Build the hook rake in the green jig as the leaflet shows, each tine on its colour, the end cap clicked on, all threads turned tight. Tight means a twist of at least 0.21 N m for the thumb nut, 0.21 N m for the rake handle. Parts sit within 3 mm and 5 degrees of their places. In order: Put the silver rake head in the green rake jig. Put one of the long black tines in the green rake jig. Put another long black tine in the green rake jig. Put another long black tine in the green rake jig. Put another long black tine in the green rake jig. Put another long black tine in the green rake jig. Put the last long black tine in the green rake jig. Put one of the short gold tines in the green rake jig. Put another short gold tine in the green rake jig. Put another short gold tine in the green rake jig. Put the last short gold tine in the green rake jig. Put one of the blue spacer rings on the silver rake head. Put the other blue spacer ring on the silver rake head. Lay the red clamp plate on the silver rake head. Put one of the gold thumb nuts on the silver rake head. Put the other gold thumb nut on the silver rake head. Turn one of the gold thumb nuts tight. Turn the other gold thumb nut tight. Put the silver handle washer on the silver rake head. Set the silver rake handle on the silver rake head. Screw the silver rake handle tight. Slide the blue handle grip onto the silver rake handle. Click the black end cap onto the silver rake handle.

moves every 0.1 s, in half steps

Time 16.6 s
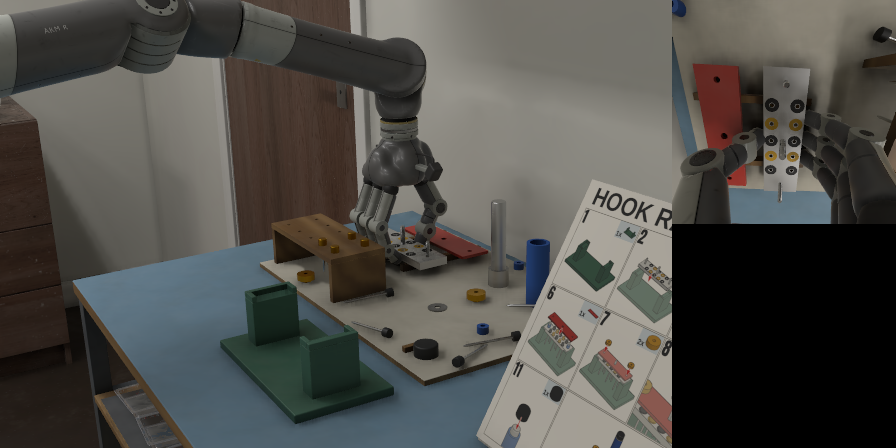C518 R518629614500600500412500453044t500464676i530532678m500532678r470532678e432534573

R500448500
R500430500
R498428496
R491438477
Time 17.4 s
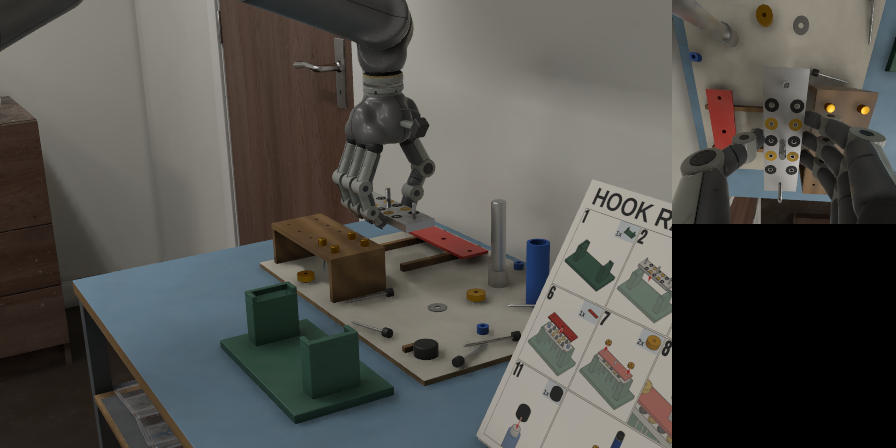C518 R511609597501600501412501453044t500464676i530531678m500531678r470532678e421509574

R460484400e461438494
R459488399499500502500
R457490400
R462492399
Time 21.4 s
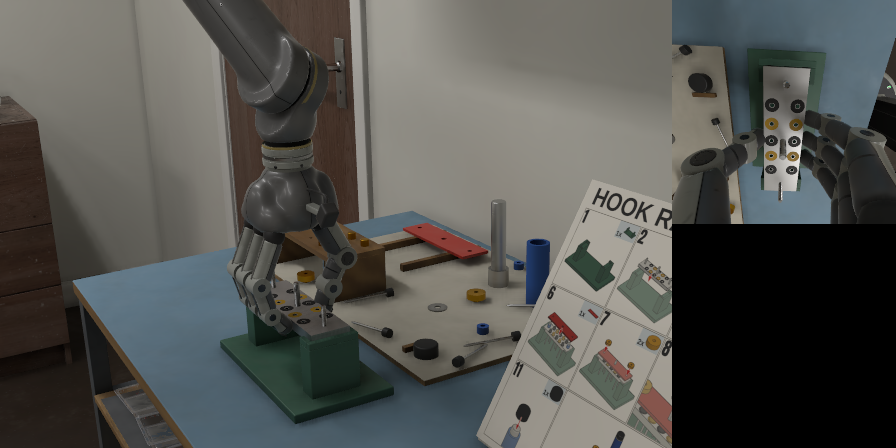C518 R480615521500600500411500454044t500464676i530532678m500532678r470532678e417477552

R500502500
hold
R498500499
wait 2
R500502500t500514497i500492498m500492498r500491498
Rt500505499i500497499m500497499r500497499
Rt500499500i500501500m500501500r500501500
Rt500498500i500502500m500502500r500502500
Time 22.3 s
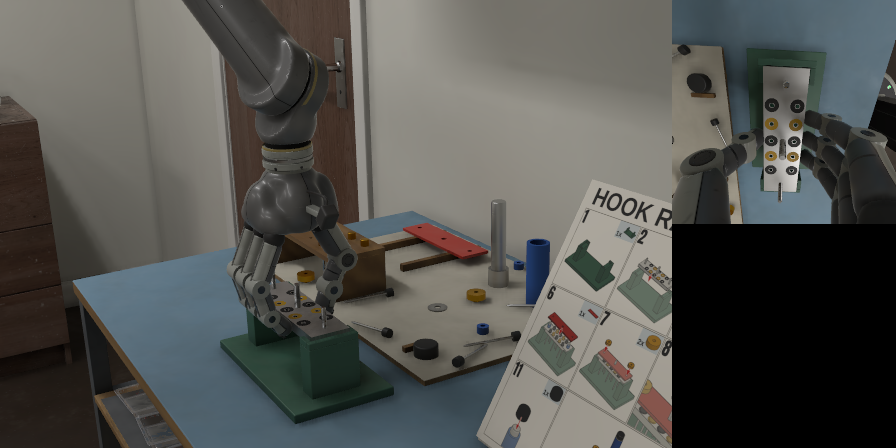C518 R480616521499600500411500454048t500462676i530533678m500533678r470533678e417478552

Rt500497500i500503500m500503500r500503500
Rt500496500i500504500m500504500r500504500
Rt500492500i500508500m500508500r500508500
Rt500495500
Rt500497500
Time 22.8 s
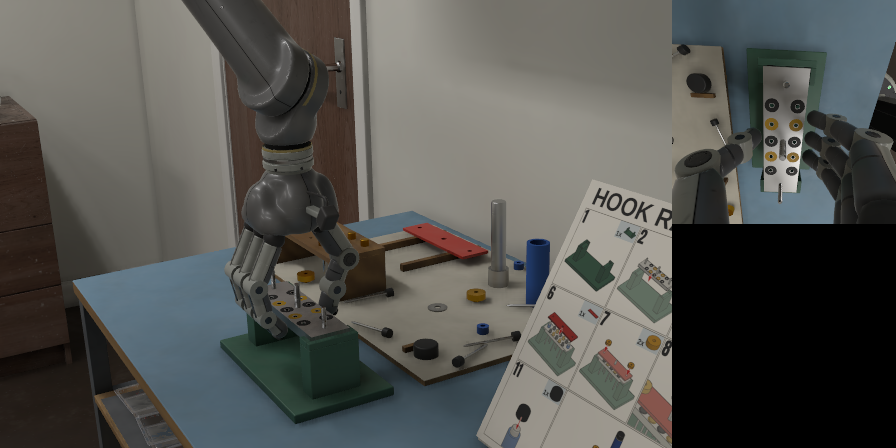C518 R480616521500600500411500454060t500456676i530540678m500540678r470540678e417478552

Rm500502500
R500496500
R500482500
R500470500
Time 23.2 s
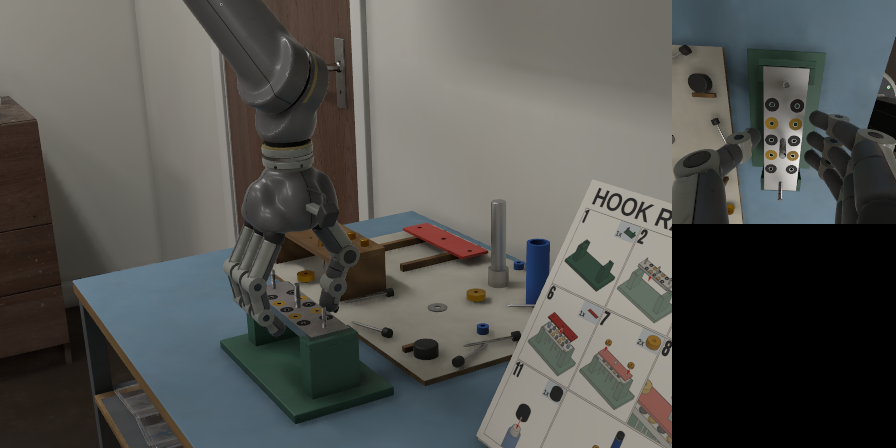C518 R480615521500600500411500454062t500456676i530541678m500541678r470541678e416477551

R498466499
R498472499
R500484500
hold
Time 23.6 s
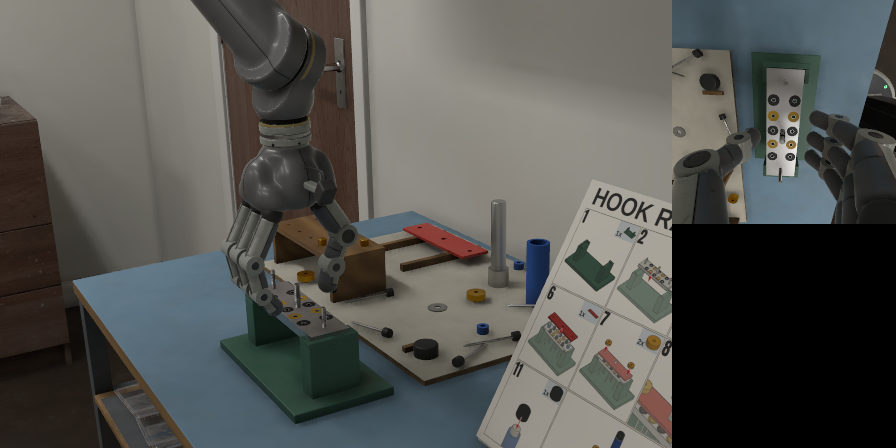C518 R480609521500600501411500454062t500456676i530541678m500541678r470542678e413474550

hold
R500500500
hold
Rt500493503i500511502m500507502r500512502
Rt500477505i500535502m500523504r500535501
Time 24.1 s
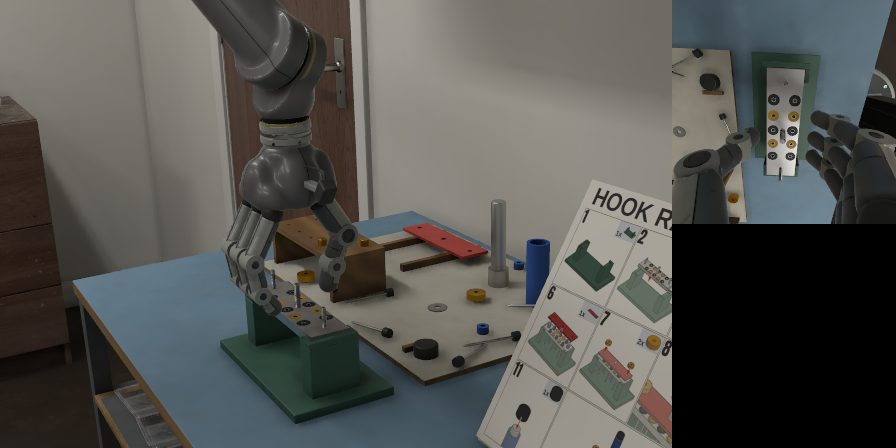C518 R480609521500600500411500454068t500453677i530547679m500545679r470547679e413474551

Rt500461502i500563491m500536502r500563491
Rt500458498i500567481m500537499r500566481
Rt500472496i500548479m500529496r500549478
Rt500486497r500524485
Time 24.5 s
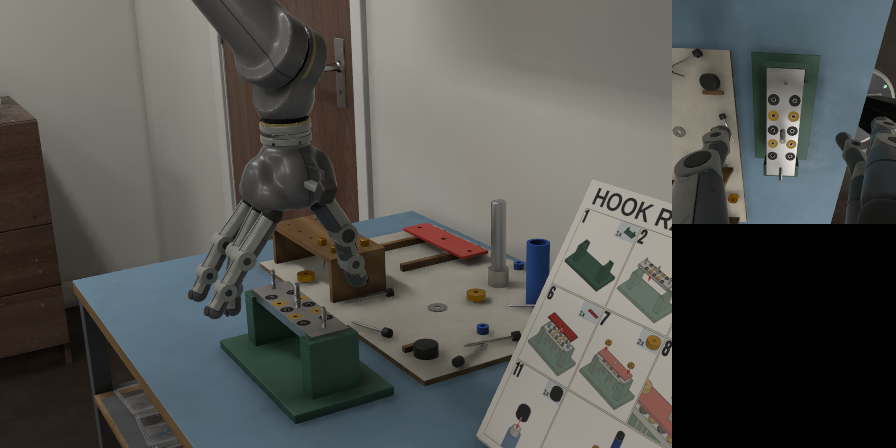C518 R480609521499600500411500454150t500413678i530619662m500586679r470617663e413474551

Rt500492497i500509493r500511491
Rt500495498r500505496
R501496498500498500500t500501499i500506494m500496500
R507476501500488500500t500511500i500503497m500488500
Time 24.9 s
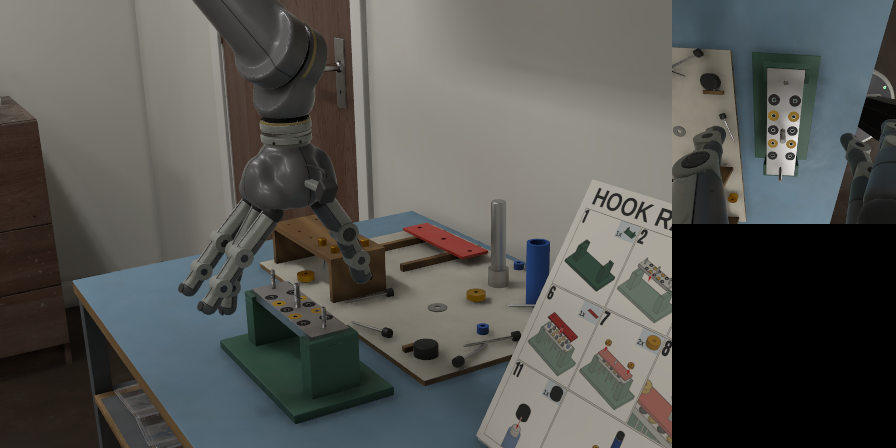C518 R480608521499600500412500452152t500410676i530623658m500587678r470625657e413474550

R519458502498478499500t500511500
R543458507498470499500t500510499m500490499
R566470511499462502500t500508499m500490499
R586488511499460502500t500507500m500489500
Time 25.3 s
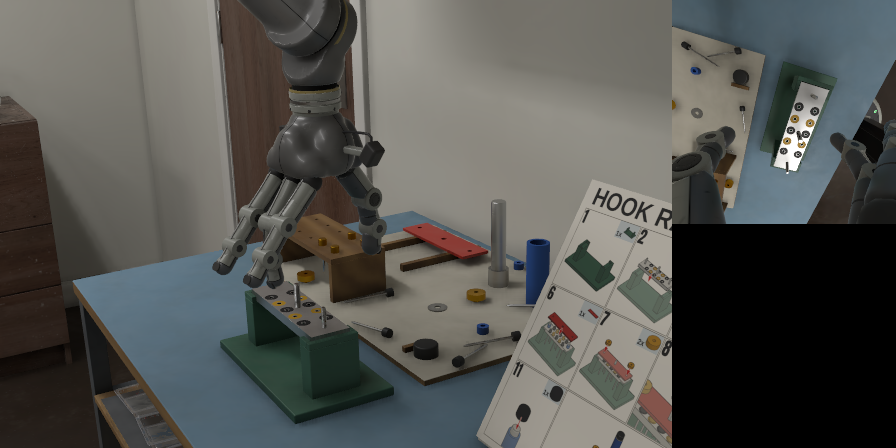C518 R489600522500600499424499435130t500421676i530625657m500574678r470625657e414473548

R595504513500460500500t500507500m500488500
R595516513498460499500t500507499m500487500
R594524515498460499500t500507499m500488500
R592532514500460497500t500507499m500488500
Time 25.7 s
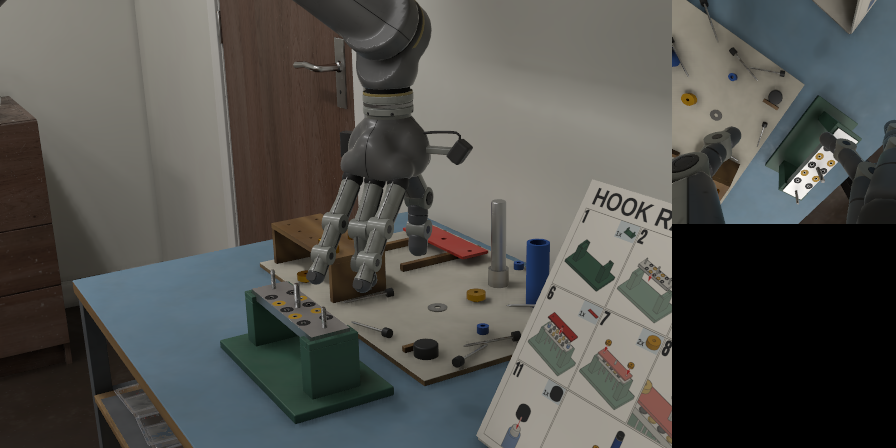C518 R512604525499600497452497413104t500430676i530625657m500558678r470625657e428483546

R591536512501462498500t500508500m500488500
R589538514501462498500t500509500m500488496
R589542514500462497500t500510500m500488491
R587548514500462497500t500510500m500487485
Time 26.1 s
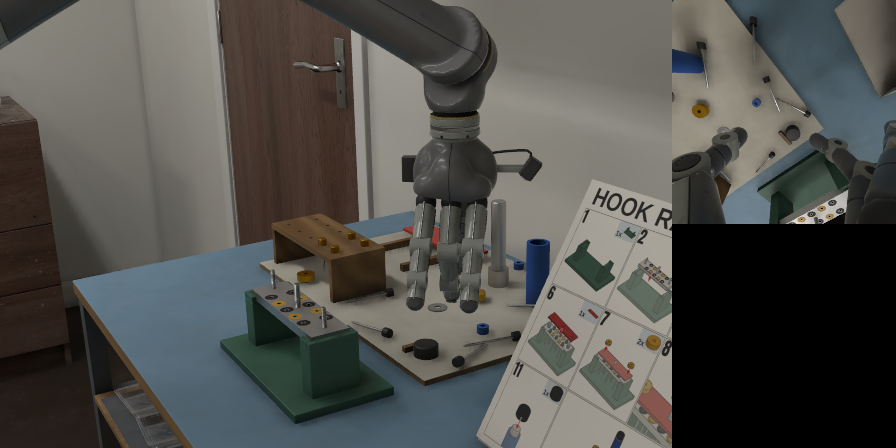C518 R532612528500600496479496402079t500440676i530625657m500542672r470625657e442499542

R584552512498460499500t500510500m500488486
R578558509498460499500t500510500m500489491
R566560511501462498500t500511496m500490496
R545552508501468498500t500512490m500491499
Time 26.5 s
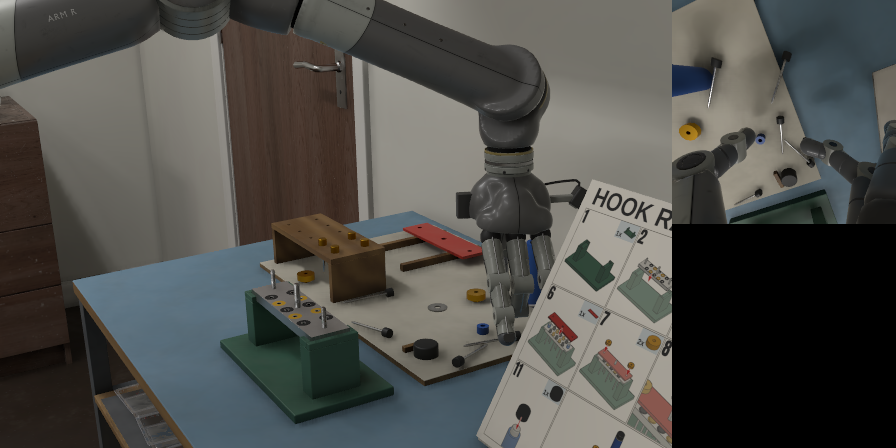C518 R548625530499600495509495401054t500452674i530625657m500529661r470625657e454520534

R526538503500476497500t500512485m500494499
R510520503t500512485m500495499
R504506501501496498500t500510490m500495500
Rt500508495
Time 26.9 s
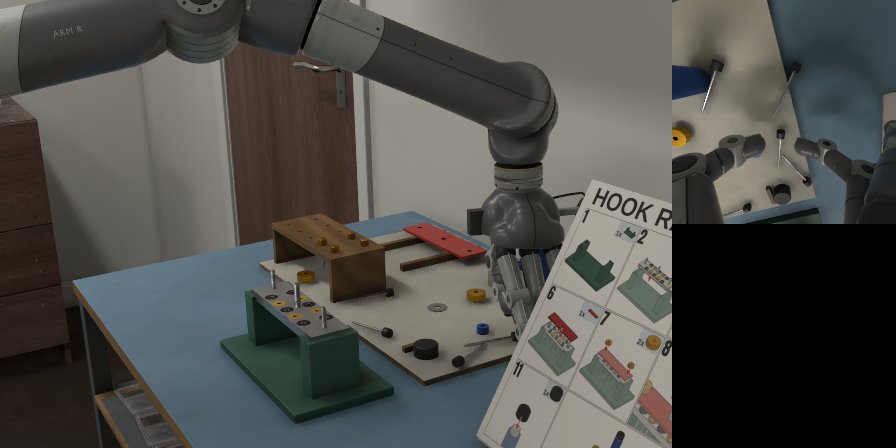C518 R550629531500600495518495402034t500465659i530625657m500523660r470625657e457527532

Rt500506499
Rt500505501m500499500
Rt500507501
hold
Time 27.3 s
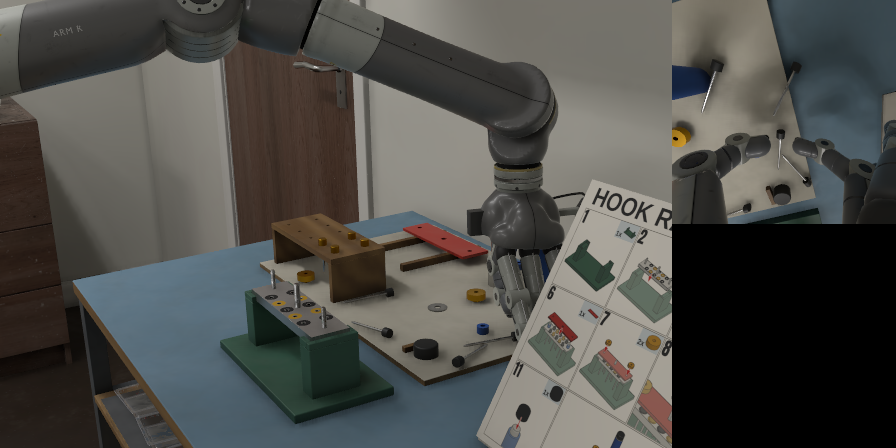C518 R550629530501600496518496402024t500473658i530625657m500520660r470625657e456527532

Rt500505500
Rt500500499i500499501m500497499r500499501
Rt500499500i500501500m500501500r500499500
Rt500501499i500500501m500498499
Rt500502500i500500499m500501500r500501499
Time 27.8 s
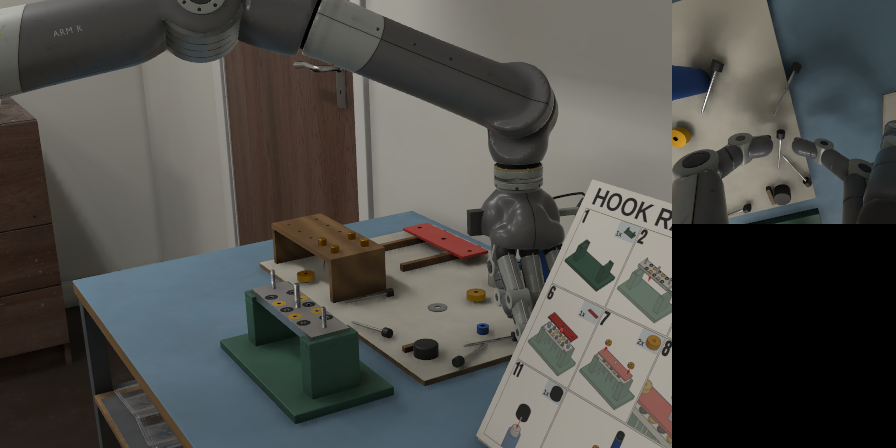C518 R550629531501600496517496402022t500475658i530625657m500520660r470623658e456527532

R499506502i500499500
R496522502500502500500i500501499
R495534503500504500500
R499532502
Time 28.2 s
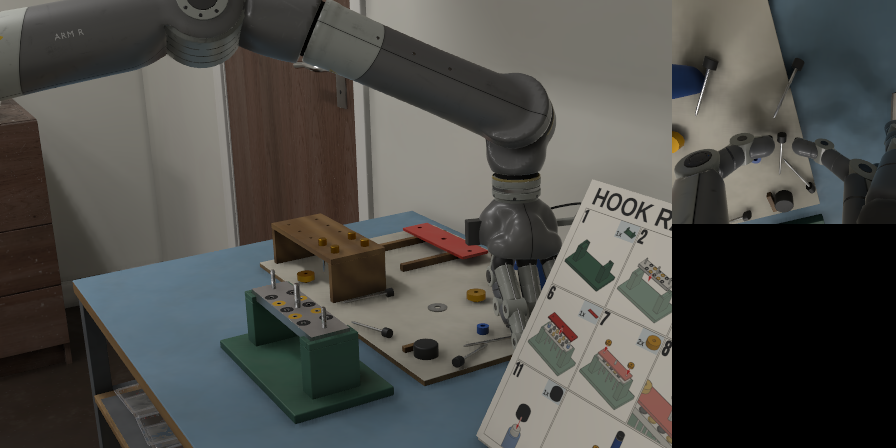C518 R549633531500600496516496401020t500477657i530625656m500520660r470625656e457529532

R500520500
R498510499
hold
hold
Rt500504501m500496501
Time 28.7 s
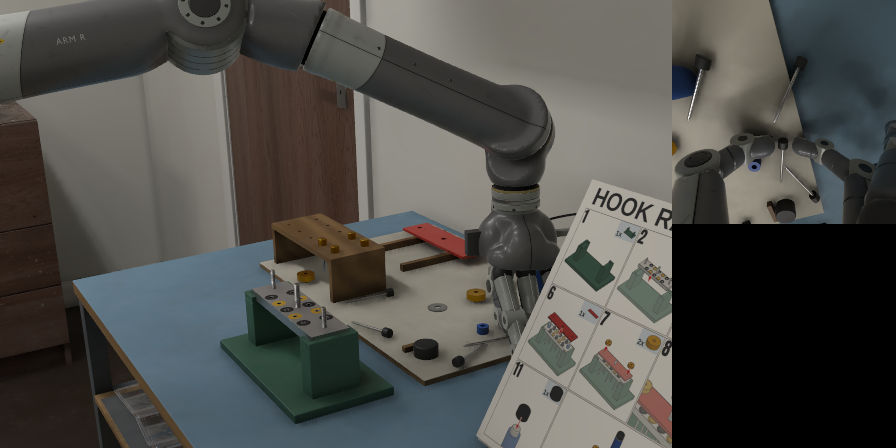C518 R549636531501600496516496401020t500477657i530625657m500520660r470625656e457530532

hold
Rt500504501m500495500
Rt500504501m500494500
Rm500494499
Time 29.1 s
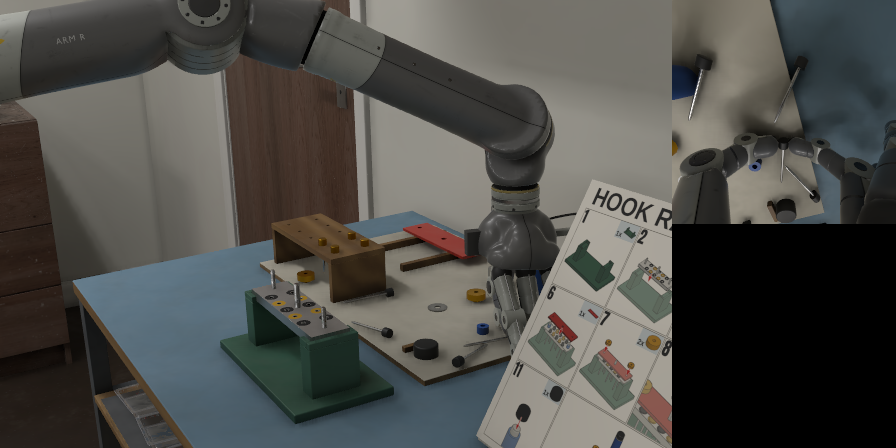C518 R549635531501600496516496401011t500481658i530625657m500515660r470625656e457530532

Rt500503500m500495500
Rt500499499i500499501m500498498r500499501
Rt500501498i500495504m500496497r500495504
Rt500502498i500493506m500494496r500493506
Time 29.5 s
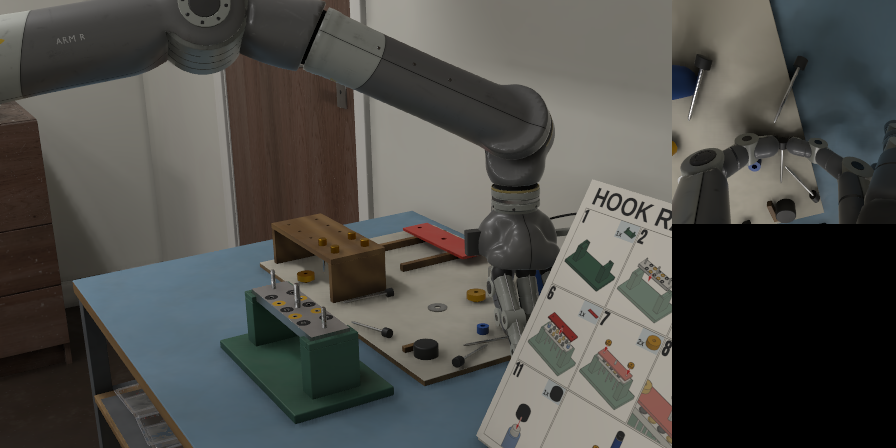C518 R549636531501600496516496401008t500481657i530624658m500513660r470624658e457530532

Ri500493506r500493506
Rt500504499i500492506m500494497r500492506
Ri500492506r500492506
Ri500492506r500492506
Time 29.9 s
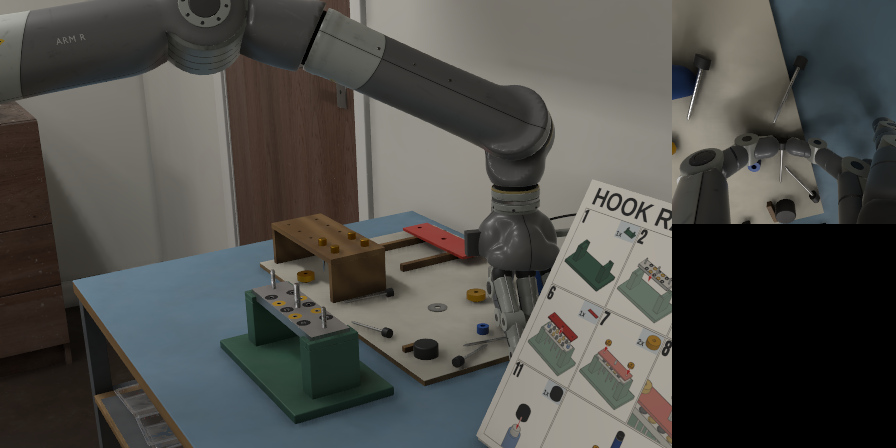C518 R549636531501600496516496401007t500482657i530614665m500512659r470615665e457530532

R499502502i500492505r500492505
Ri500492505r500492505
Ri500492505r500492505
Ri500492505r500492505e497506510
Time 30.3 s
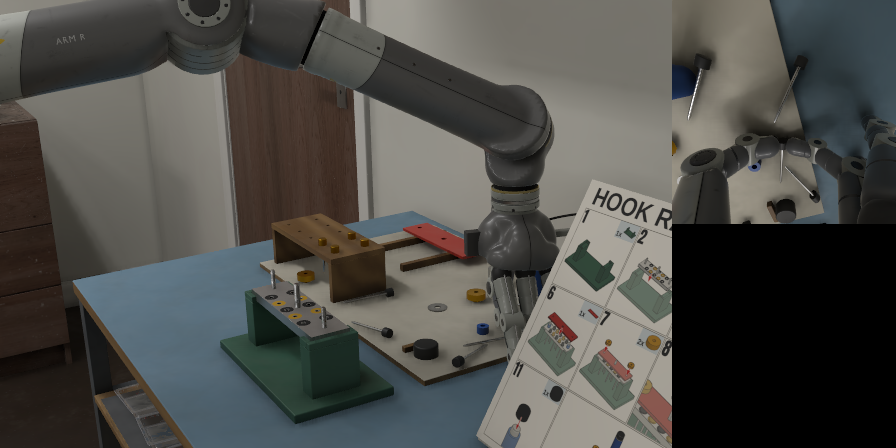C518 R549636531501600496516496401006t500482657i530605671m500512659r470605671e457530532

Ri500492504r500493504e495512519
hold
Re494512516
Rt500504499i500495502e493518521
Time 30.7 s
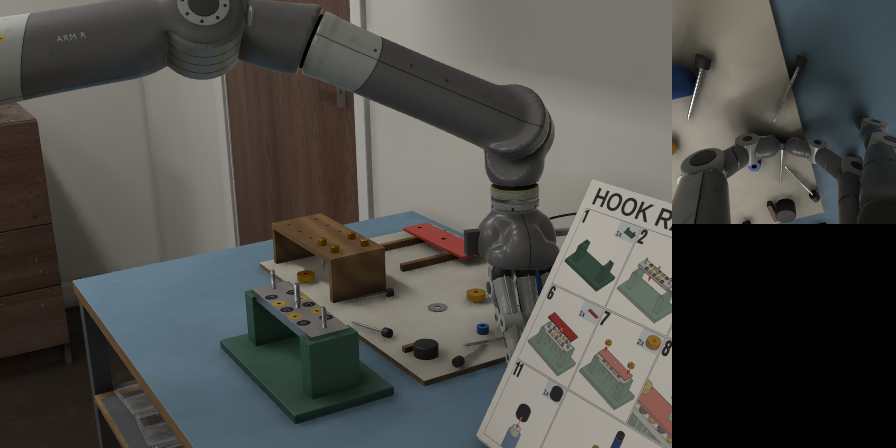C518 R549635531501600495516495401006t500482657i530599674m500512659r470600674e456532536

R500492503
R502472501
R497460497498504493500
R487464497493508484500
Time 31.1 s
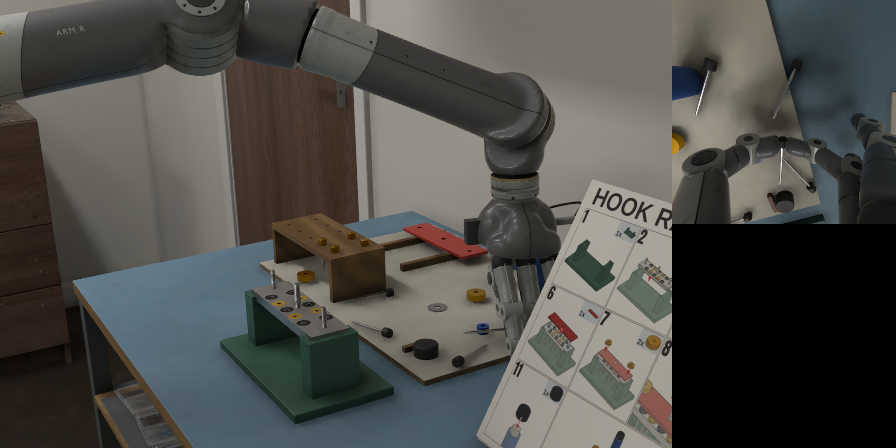C518 R549631531503600494514494401005t500483657i530595676m500512659r470599675e454529540

R476472498488512477500
R468472495485514475500e438440581
R462468492484516472500e427446585
R456464490484516466500m500494498r500498500
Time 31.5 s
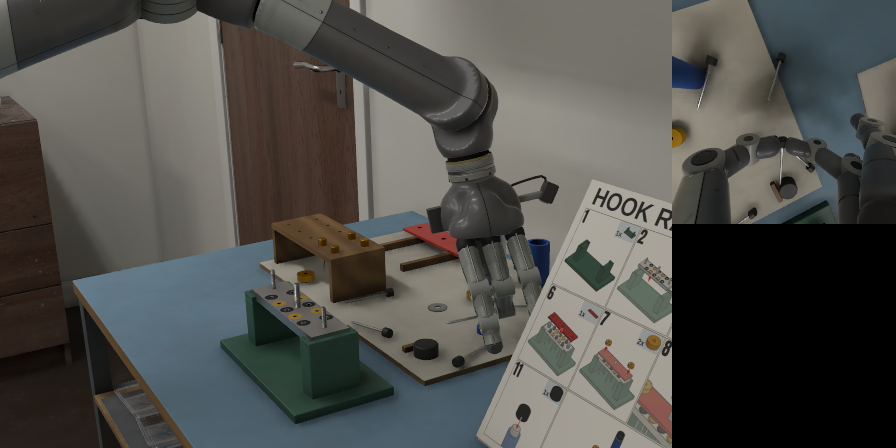C518 R544625530518597486504485401005t500483657i530595676m500512659r470599675e441515556

R448462488484518463500
R440458485483518460500
R436456484483520455500t500504498m500494497r500498501
R433456484484520450500
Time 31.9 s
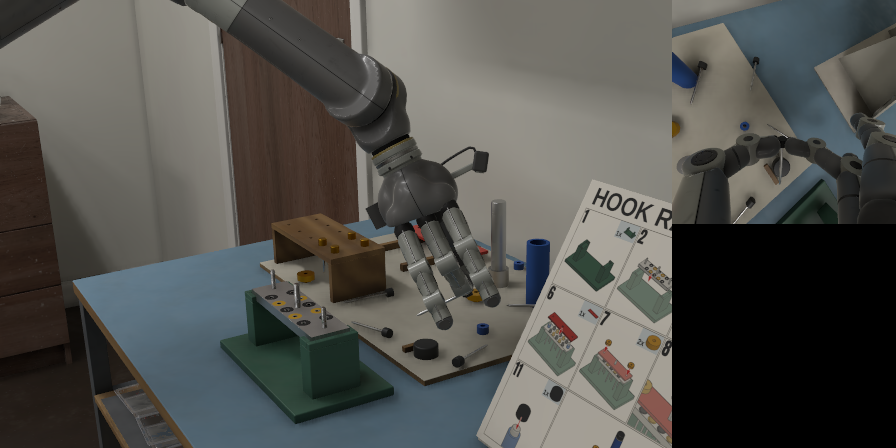C518 R533616526542586472485476404005t500483658i530595676m500511660r470596675e420506573

R430456484484518450500
R431456483487518450500
R433458481488516449500
R433458481489514447500
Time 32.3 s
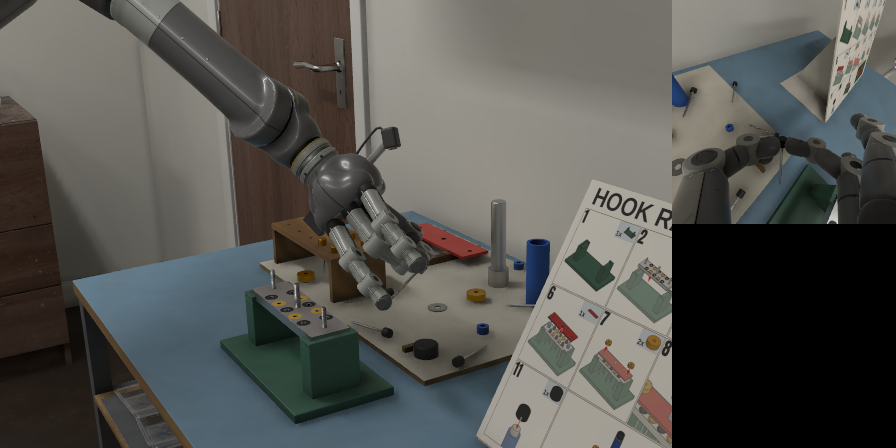C518 R516605522568559456461478411005t500483658i530595676m500511660r470595676e395510588

R433460481490512446500
R436464481490510446500e379626553
R440468482490506446500e390638536
R448476481492504450500e404634522
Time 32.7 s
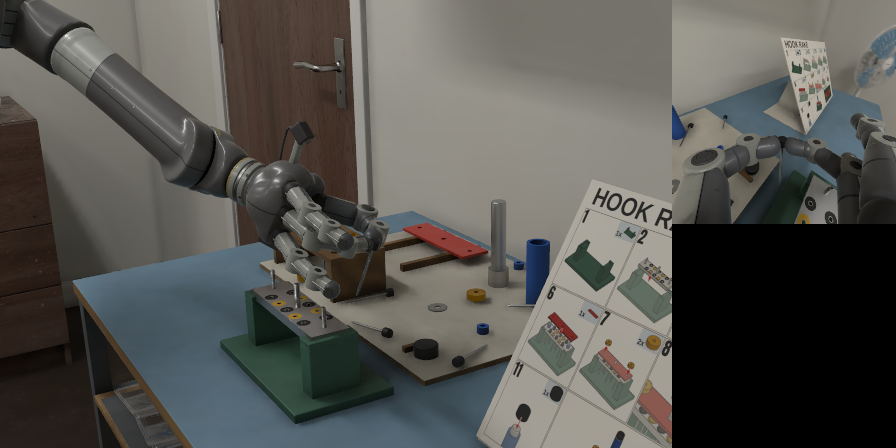C518 R502596518582526448449491415005t500483658i530595676m500511660r470595676e371530598

R466488485495504459500
R482498490496502473500
R494502495497502487500
hold
